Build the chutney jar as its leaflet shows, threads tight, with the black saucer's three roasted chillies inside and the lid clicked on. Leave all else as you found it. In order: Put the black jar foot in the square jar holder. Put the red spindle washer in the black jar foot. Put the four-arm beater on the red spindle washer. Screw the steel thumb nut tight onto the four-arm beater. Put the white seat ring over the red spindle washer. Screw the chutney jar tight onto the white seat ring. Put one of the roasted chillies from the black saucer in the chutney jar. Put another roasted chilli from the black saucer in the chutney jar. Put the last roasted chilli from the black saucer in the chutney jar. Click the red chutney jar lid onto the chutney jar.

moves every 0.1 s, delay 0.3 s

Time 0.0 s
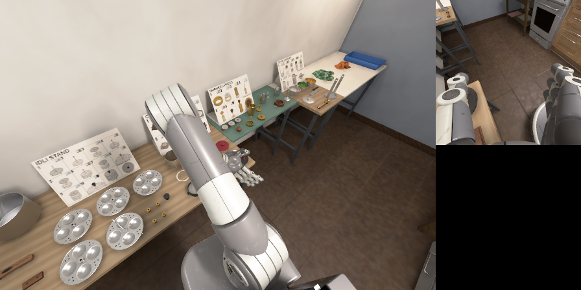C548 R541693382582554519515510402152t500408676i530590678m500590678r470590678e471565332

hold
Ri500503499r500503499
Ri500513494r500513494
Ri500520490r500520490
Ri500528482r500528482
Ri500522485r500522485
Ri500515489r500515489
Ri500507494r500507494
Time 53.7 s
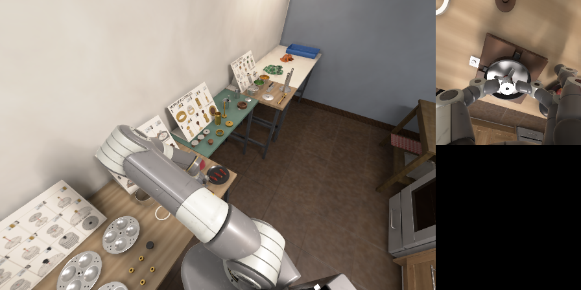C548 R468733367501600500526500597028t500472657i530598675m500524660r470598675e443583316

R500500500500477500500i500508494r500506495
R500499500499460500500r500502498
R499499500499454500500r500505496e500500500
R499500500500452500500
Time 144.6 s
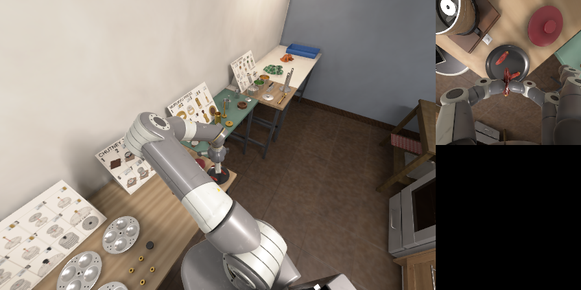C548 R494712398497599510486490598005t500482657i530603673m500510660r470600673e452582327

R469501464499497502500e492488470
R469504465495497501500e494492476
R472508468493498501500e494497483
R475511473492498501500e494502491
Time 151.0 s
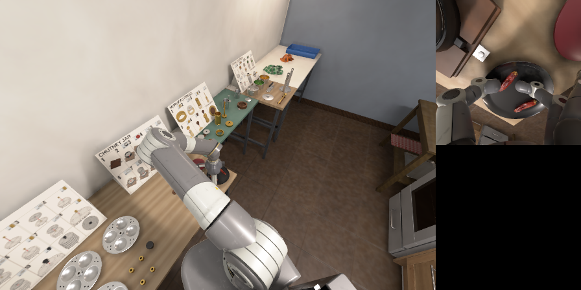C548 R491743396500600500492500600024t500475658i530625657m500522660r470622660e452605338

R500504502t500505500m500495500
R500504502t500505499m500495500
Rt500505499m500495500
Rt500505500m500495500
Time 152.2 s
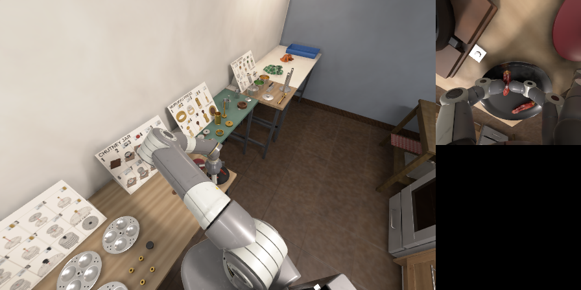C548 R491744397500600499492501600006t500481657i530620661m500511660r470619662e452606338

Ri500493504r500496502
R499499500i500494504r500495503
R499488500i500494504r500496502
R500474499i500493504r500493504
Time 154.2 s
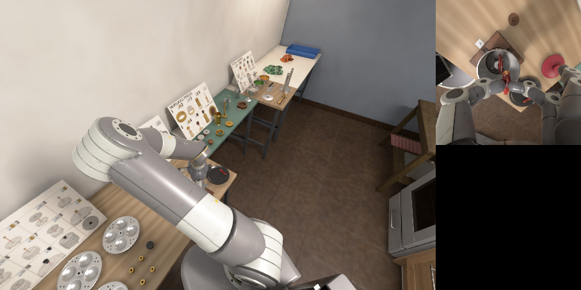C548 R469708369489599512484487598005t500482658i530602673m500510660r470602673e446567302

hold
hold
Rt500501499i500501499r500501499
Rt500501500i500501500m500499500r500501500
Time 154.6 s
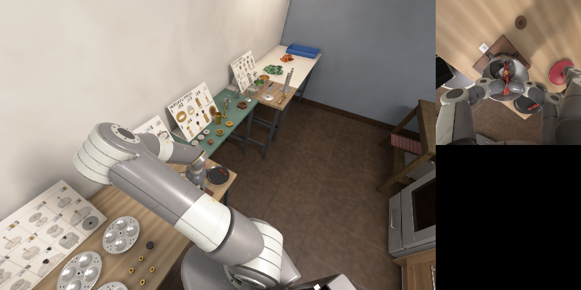C548 R468714367490599509484489598005t500482658i530608669m500510660r470608669e444571303

Rt500499500i500499500m500501500r500499500
Rt500498500i500499501m500502500r500499501
Rt500496500m500504500
Rt500492500i500505497m500510500r500505497
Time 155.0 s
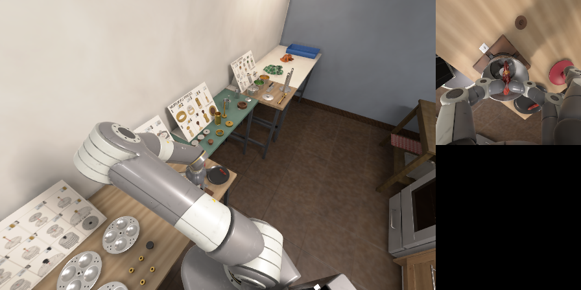C548 R468714367489599509483489598005t500482658i530610668m500510660r470610668e445571303

Rt500495500i500510493m500510500r500510493
Ri500512491r500512491
Ri500511492r500510492
Ri500507494r500507494
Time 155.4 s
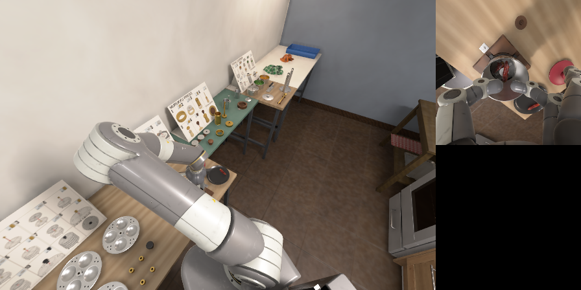C548 R468714367489599509483489598016t500477658i530611668m500516660r470611668e445571303

Rt500501500
Rt500501500i500502498
hold
Rr500501499
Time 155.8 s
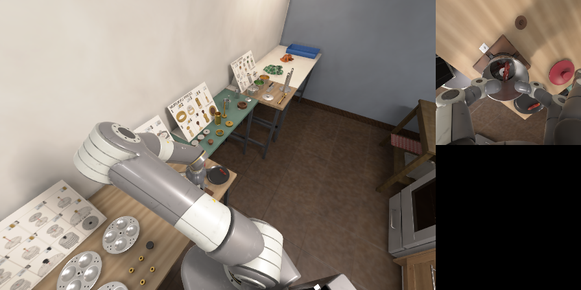C548 R468714367489599509483489598023t500475658i530623659m500522660r470623659e445571303

hold
R501498500t500496500m500504500
R502487500t500488501m500512500
R507478500
R523484501502501499500t500491500e507490498
R539497503504502498500e504500509
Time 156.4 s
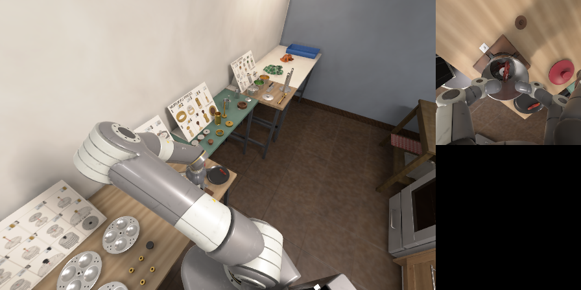C548 R468713367489599509483489598023t500475658i530625657m500522660r470624657e445570303

R545506507504503498500t500498500e503507519
R546510511504503498500t500499500e503513526
R543513517504503498500e504518531
R538515524504503498500e505522534
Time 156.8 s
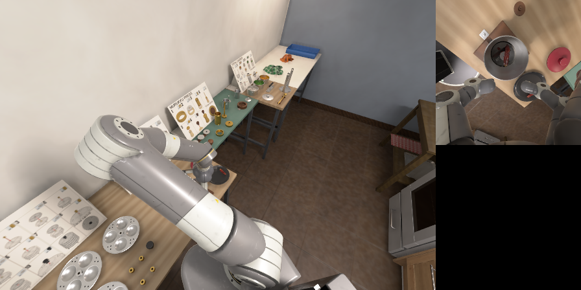C548 R478708368491599513485486598045t500465658i530625657m500533660r470624657e448566303

R531517531502503498500e506524535
R526518536500503498500e509526535
R519518539496503498500e511527534
R512518542493503498500e512529533
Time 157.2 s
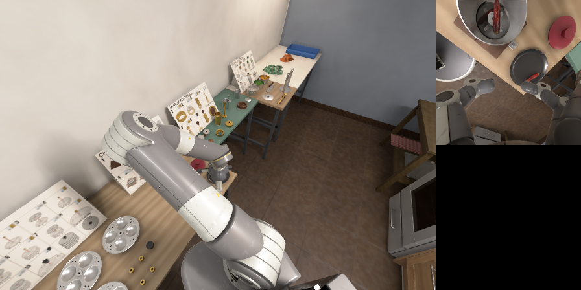C548 R498714377495598519489480597046t500464658i530625657m500534660r470624657e450574317

R506518545491502498500e512533532
R502518542490502498500
R501517531492502499500
R500516518495501499500
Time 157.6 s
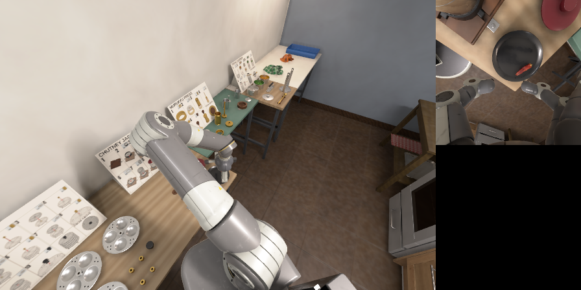C548 R505722395498599511493489599046t500464658i530625657m500534660r470625657e454586332

R500509508
hold
hold
hold
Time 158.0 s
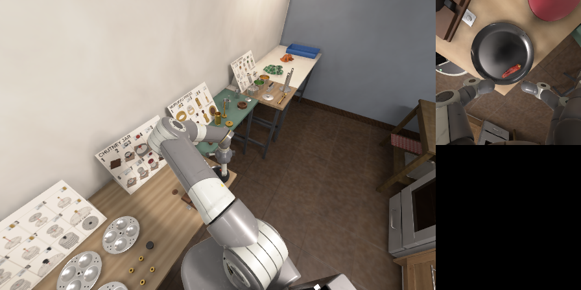C548 R506730406500600499494501600047t500464658i530625657m500534660r470625657e460599343

R499511500500498500500
R499521500500497500500
R500523500500497500500
R501519500
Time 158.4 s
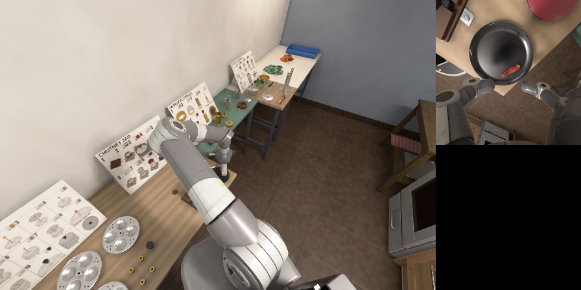C548 R506730406500600500495500600047t500464658i530625657m500534660r470625657e460600343

R501515500
R500512500
R500508500
hold
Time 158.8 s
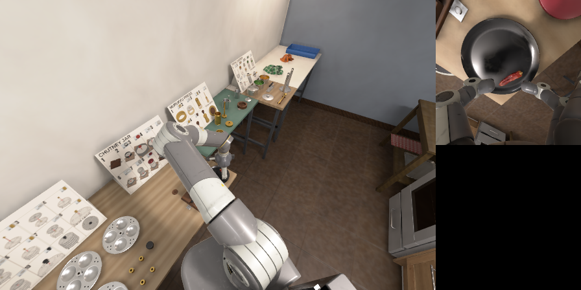C548 R506739406500600499491501600047t500464658i530625657m500534660r470625657e461606346

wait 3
R500500499t500504500m500495500
R500501498
R500502498m500495500
R500503498t500506500m500495500
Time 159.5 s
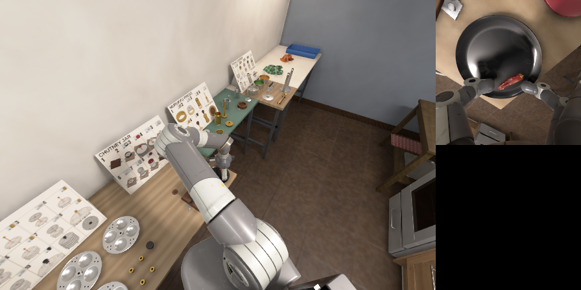C548 R506742407500600500491500600046t500464658i530625657m500534660r470625657e461609347

Rm500495500
R500502499t500505500m500495500
R500502499m500495500
R500502498t500503500m500495500
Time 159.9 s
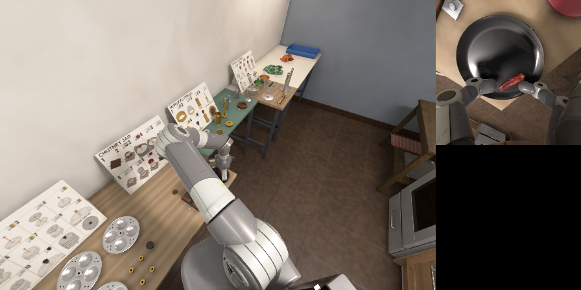C548 R506743406500600500491500600037t500468658i530625657m500528660r470625657e461609347

Rt500503500m500495500
Rt500504500m500495500
Rt500504500m500495500
R501502500t500504500m500495500
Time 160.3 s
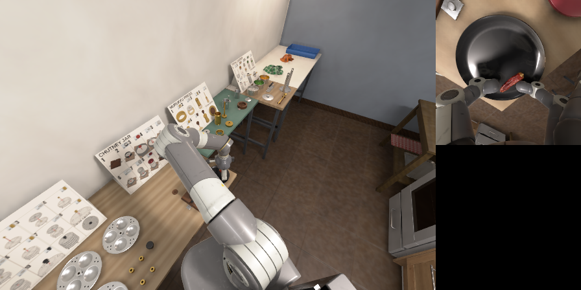C548 R506743406500600500491500600028t500472658i530625657m500524660r470625657e461609347

Rt500504499m500495500
Rt500504499m500495500
Rt500504499m500495500
Rt500504500m500495500
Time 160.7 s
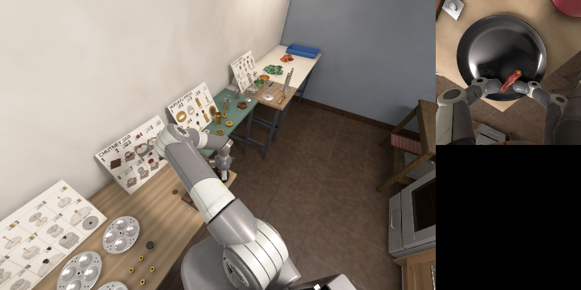C548 R506744405500600500491500600018t500476658i530625657m500517660r470625657e461609346

R500500500t500504500m500495500
Rt500500499m500499500
Rt500501498i500496504m500497497r500496504
Rt500502498i500493506m500496497r500493506
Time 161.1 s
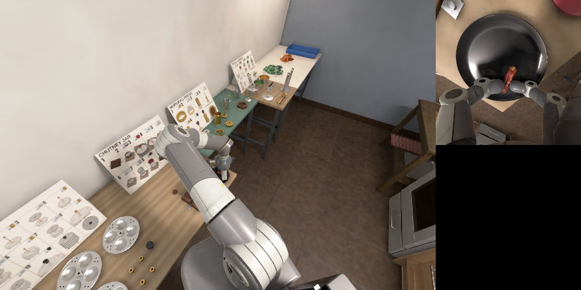C548 R506744405500600500491500600009t500480658i530625657m500512660r470625657e461609347

Rt500504499i500493506m500495498r500493506
R500498500i500492506r500492506
R500486500i500492506r500492506
R500473500i500492506m500496499r500492506
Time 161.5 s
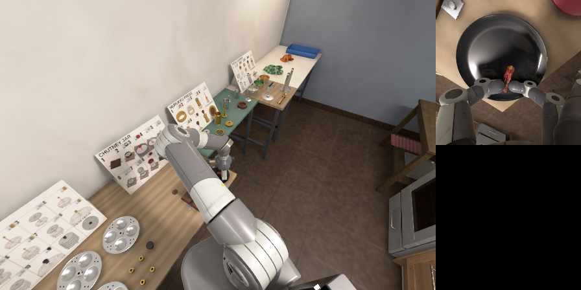C548 R506744405500600500491500600006t500481657i530622659m500510659r470622659e461609347

R499463500t500503499i500492505r500492505e496476491
R500459499i500493504m500495498r500492505e495473488
R499457499500499500500e496471487
R497457497501499501500t500504498i500494503m500496498r500494503e496469484
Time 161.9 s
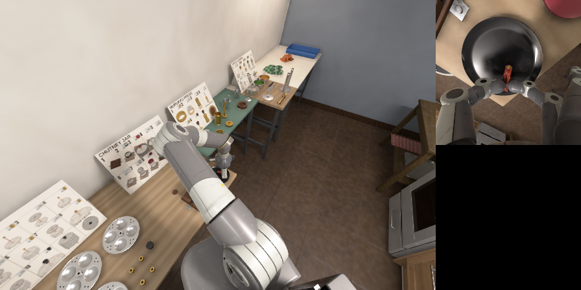C548 R506738405500600500491500600004t500482658i530612667m500510660r470612667e461605345

R493457492504499501500i500494503
R488458486507499501500r500496502
R480464477510498502500
R473472470512497503500
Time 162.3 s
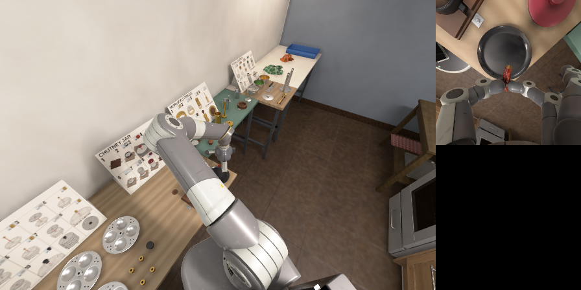C548 R505719405499600502490498599004t500482658i530605671m500509660r470604672e459592339

R469481465509497503500e488468454
R468489464505497503500e489477459
R466497464501496502500
R465502464498496501500
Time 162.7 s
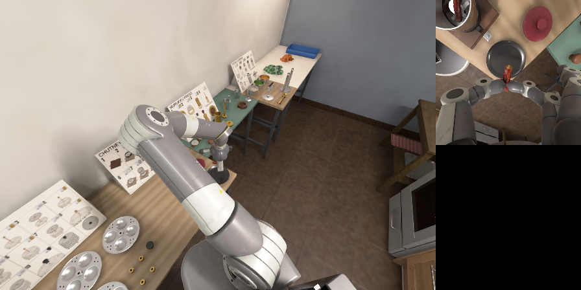C548 R497703396496599517487483598004t500482658i530600673m500509660r470601673e454573322

R465506464494496501500
R468510466492496501500e492500483
R476517476492497501500
R485523485494498500500
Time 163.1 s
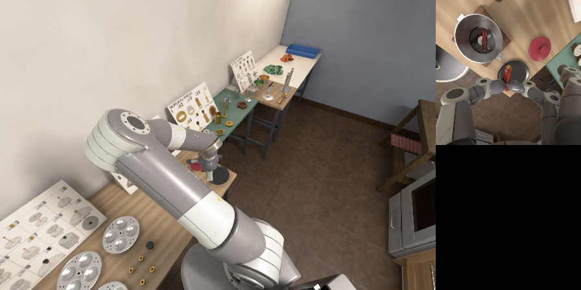C548 R482701380492598520483479596004t500482658i530600673m500509660r470600674e450565305

R494524494
R499521499
R500512500
R500504500
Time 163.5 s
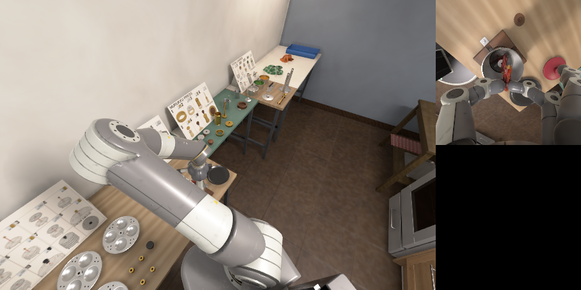C548 R471708368491599510478488597004t500482658i530600673m500509660r470600674e446568301

hold
hold
Rt500502499m500498499
Rt500501500m500499500
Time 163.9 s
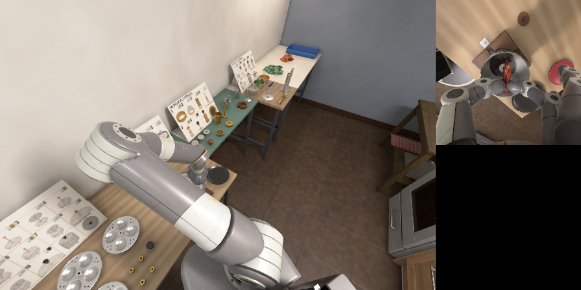C548 R470714368490599509478489597004t500482658i530600673m500509660r470600674e445571304

Rt500498500m500502500
Rt500497500m500503500
Rt500495500m500504500
Rt500492500i500508496m500511500r500508496
Rt500496500i500514491r500515491
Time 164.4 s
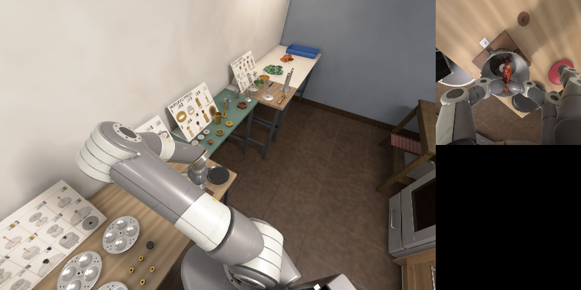C548 R470714368490599509478489597005t500482658i530600673m500510660r470600674e445571305

Ri500516490r500516489
Ri500515490r500514490
Ri500510492r500511492
Ri500507494m500501500r500507494
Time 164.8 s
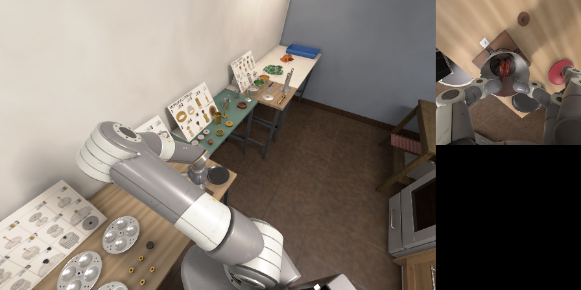C548 R470714368490599509478489597021t500475658i530609668m500520660r470610668e445571305

Rr500503497
Ri500503497r500503497
hold
Ri500501499
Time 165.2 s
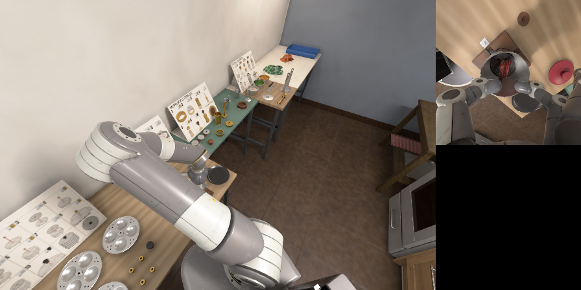C548 R470714368490599509478489597023t500475658i530622659m500522660r470621660e445571304

Rr500505496
hold
R501493501500499500500t500492500m500508500r500503497
R502481503501498500500t500490500m500510500e505488491
R509480512504492499500m500509500e504491494
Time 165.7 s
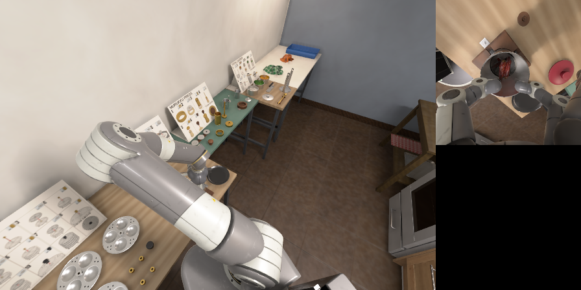C548 R470714368490599509478489597023t500475658i530624657m500522660r470623658e445571305

R519491526509482497500e501504507
R524503538512475495500e497516519
R523509543512472494500e495524524
R516511542511470493500e493529522
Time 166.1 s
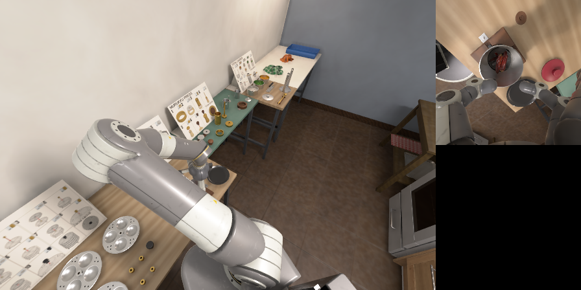C548 R473707372490599513469485594041t500467658i530624657m500531660r470625657e446568303

R508513542510469492500e492534521
R500516543508469491500e491538519
R493518544507469490500
R486519542507470490500
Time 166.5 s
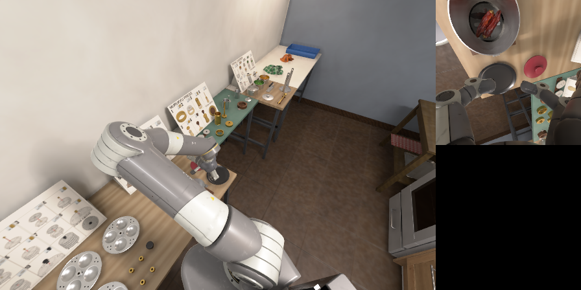C548 R481711390491596525430476567044t500465658i530624657m500532660r470625656e444577312

R478519538506471489500
R472520534506474489500e488540500
R467520531505476490500e488541497
R470520525504480491500e492534498
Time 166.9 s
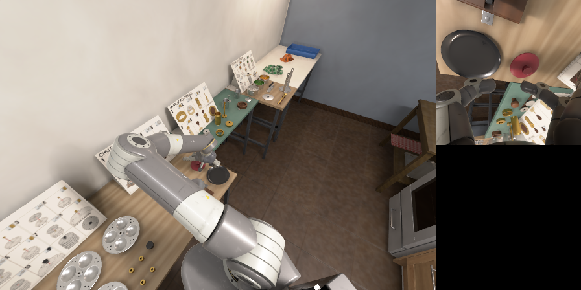C548 R478719409492595530405484526044t500465658i530624657m500532660r470625656e441594319

R479519516503487494500e496526500
R489514508502493497500
R495506503
R498501500
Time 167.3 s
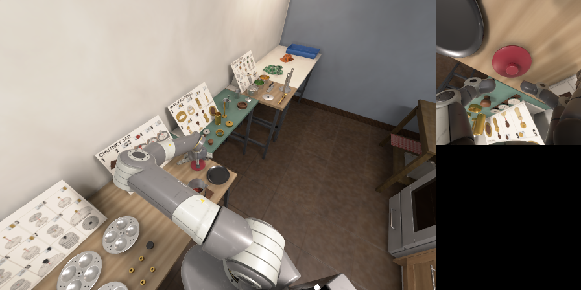C548 R466728421496594533400499492044t500465658i530624657m500532660r470625656e437610320

hold
hold
R500510500
R500521500
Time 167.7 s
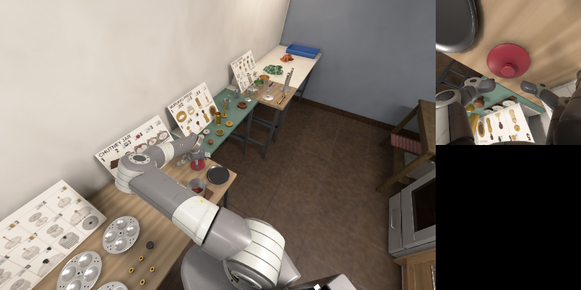C548 R464730423496594534401500488044t500465658i530624657m500532660r470625656e437614320

R500524501
R500520501
R501511499
R500503500
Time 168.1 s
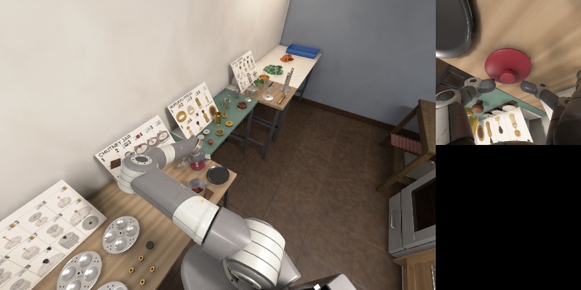C548 R464735423496594534401500488044t500465658i530624657m500532660r470625656e437617321

hold
hold
Rt500502500m500496500
Rm500495500
Rt500507500m500495500
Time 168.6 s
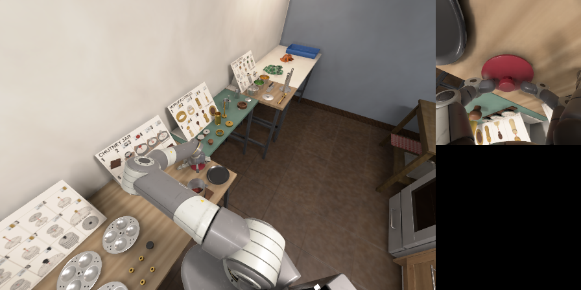C548 R464740423496594534401500488044t500465658i530624657m500532660r470625656e438620322

Rm500495500
Rm500495500
Rt500503500m500495500
Rt500503500m500495500
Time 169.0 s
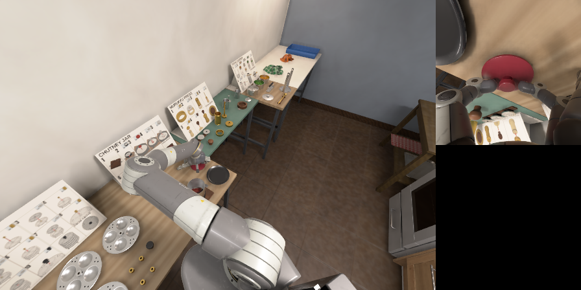C548 R464740423496594534401500488035t500469658i530624657m500528660r470625656e438620322

Rt500503500m500495500
Rt500504499m500495500
Rt500500499i500500501m500498499r500499501
Rt500503498i500497503m500494497r500494505
Rt500505496i500493506m500490494r500493506
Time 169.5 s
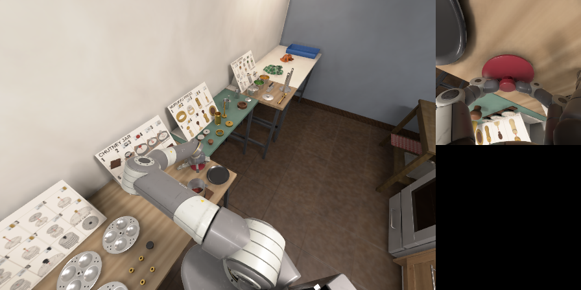C548 R464740423496594534401500488024t500473659i530624657m500521660r470625656e438620322

R500498500t500506497i500493506m500490495r500493506
R500486500t500507497i500492506m500489495r500492506e498493496
R500473500i500492506r500492506e497485494
R500463498i500492506r500492506e497475492
R501460494500499501500i500492505r500492505e498470491
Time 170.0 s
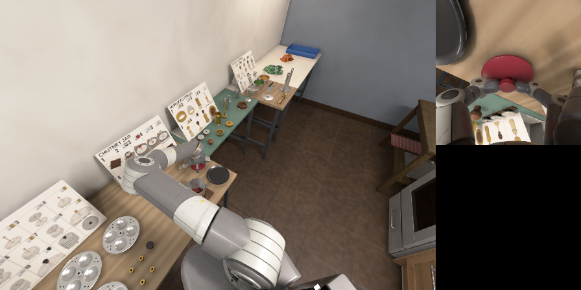C548 R464740423496594534401500488022t500474657i530619661m500520659r470619662e438620322

R502460486499498501500i500492505r500492505e498468488
R502463477499497501500i500492505r500492505e497468483
R502467467499495502500i500492505r500492505e496466477
R503474459498494502500i500492504e497468475
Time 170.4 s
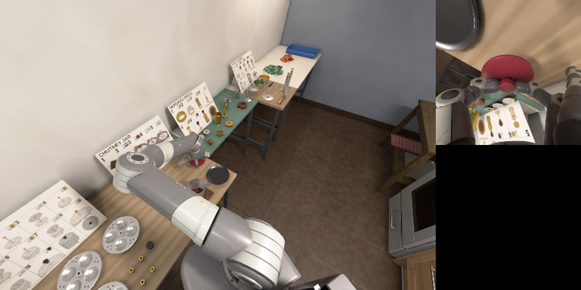C548 R464725422495594535401500487022t500474657i530610668m500520659r470610669e436610318

R504479456498494501500e497472473
R504483454498494500500e496476470
R503487453498493499500i500496501m500489495e496479468
R503489452499493499500e497482467
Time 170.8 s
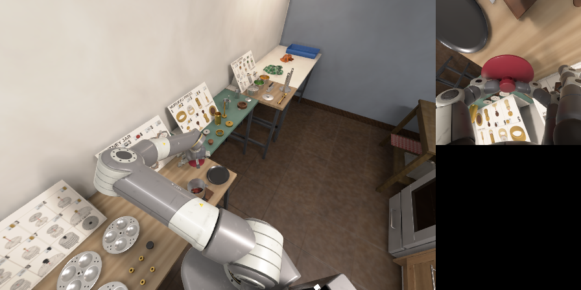C548 R465711408490594533402497481022t500474657i530601674m500520659r470600674e435596309

R504492451500494498500e496484462
R504493452501494498500e497487460
R503498457501495498500e497493463
R503504465501496499500e496499471
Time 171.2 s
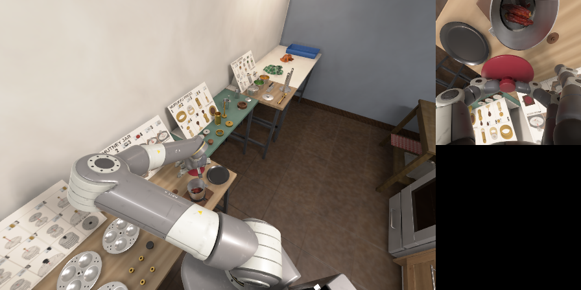C548 R466705387487594531404497471022t500474657i530595676m500520659r470599675e433586294

R501511480501498499500
R501516494
R500512500
hold
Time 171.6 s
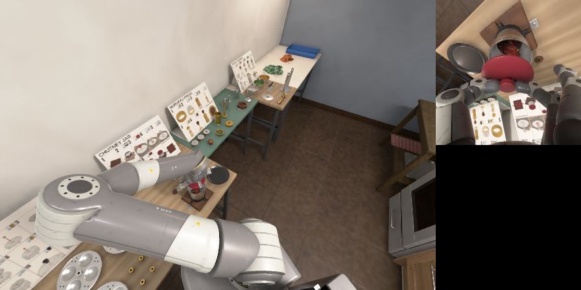C548 R468703369487594532407500463022t500474657i530594676m500520659r470599675e432583279

hold
hold
R500503500
R500506499
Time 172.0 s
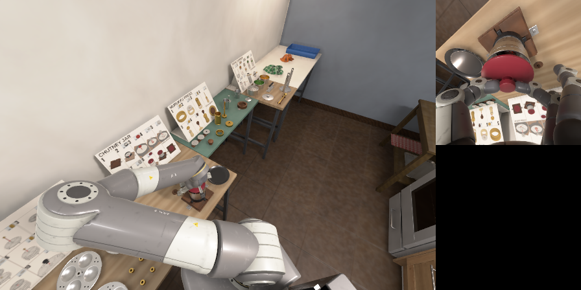C548 R468708367488594532407500463022t500474657i530594676m500520659r470599675e430586278

R500506499
R500505500
R500505500
R500505500
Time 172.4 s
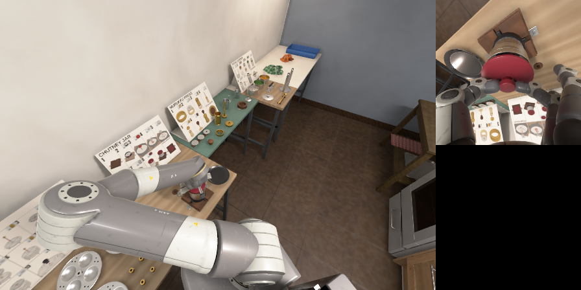C548 R468709367488594532407500463022t500474657i530594676m500520659r470599675e430587279

hold
hold
hold
hold
